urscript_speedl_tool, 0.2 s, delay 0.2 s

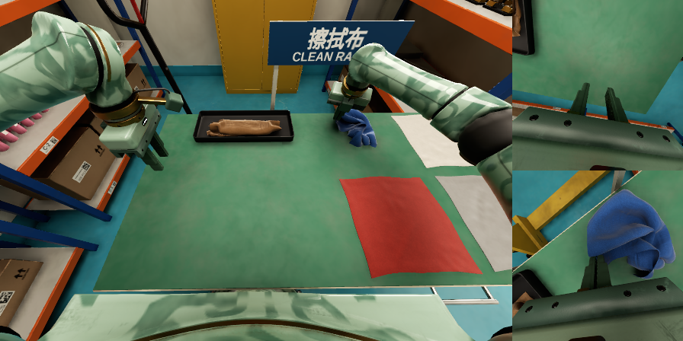R 295 403 508, 10 96 25, 93 0 -37, 2. L -221 310 240, 1 100 -1, 2 -1 -100, 30. Base. Head 0 56. Camera 1262, 0 83 56, 100 0 0

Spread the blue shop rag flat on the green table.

speedl(in_tool([0.013, 0.002, -0.148, 0.04, 0.26, -0.07]), a=5) # right
rq_move(255) # right
speedl(in_tool([0.000, 0.000, 0.000, 0.00, 0.00, 0.00]), a=5) # left
rq_move(185) # left
set_base([0.000, 0.000, 0.00])
set_head([0.00, 0.00])
